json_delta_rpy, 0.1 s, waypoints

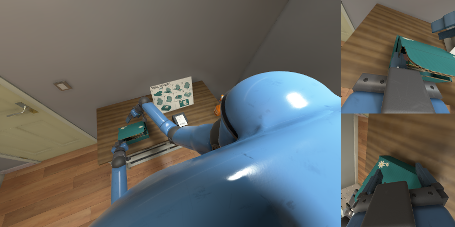R 630 -52 133, 25 50 -83, 27 -86 -44, 94. L 540 94 99, 85 -19 -49, -18 -98 8, 2. Base. Camera 88 -40 907, 45 -31 -84, -57 -82 0

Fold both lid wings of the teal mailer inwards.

{"right": {"position": {"x": 9.0, "y": 31.9, "z": -13.4}, "rotation": {"roll": 1.4, "pitch": 2.6, "yaw": 3.0}}, "left": {"position": {"x": 0.6, "y": -0.1, "z": -0.8}, "rotation": {"roll": 0.0, "pitch": 0.7, "yaw": 0.0}, "grip": 0.00}, "base": {"forward": 0.0, "left": -0.3, "turn_left": 0.0}}
